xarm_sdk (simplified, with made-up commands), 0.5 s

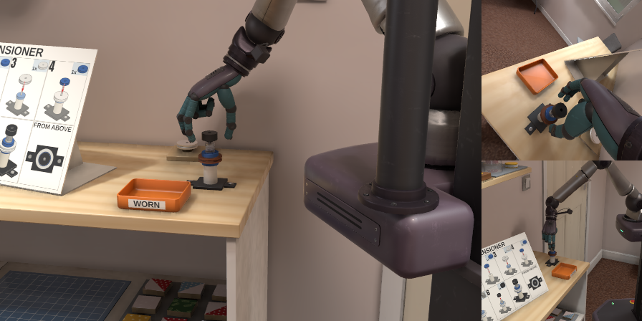R 568 152 909, 0 0 -100, 23 97 0, 58, tips 15 10 125, 24 83 126, 6 83 126, -10 40 66, -21 39 59. Base. Camera -649 593 1266, 88 -37 -30, -39 -92 0
arm.set_servo_cartesian([568.3, 152.0, 908.6, -179.9, -0.1, 166.8])
arm.set_gripper_position(514)
arm.move_thumb(15.1, 10.0, 124.5)
arm.move_index(23.9, 83.3, 125.7)
arm.move_middle(6.1, 82.7, 125.6)
arm.move_ring(-10.1, 40.5, 65.8)
arm.move_little(-21.2, 39.4, 59.3)
base.move(0.0, 0.0, 0.0)

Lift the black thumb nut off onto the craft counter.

arm.set_servo_cartesian([568.3, 152.1, 908.6, -179.9, -0.1, 166.8])
arm.set_gripper_position(380)
arm.move_thumb(15.1, 17.2, 124.5)
arm.move_index(23.9, 74.4, 125.7)
arm.move_middle(6.1, 72.4, 125.6)
arm.move_ring(-10.1, 40.5, 66.0)
arm.move_little(-20.9, 39.5, 59.3)
base.move(-0.1, 0.1, 0.0)
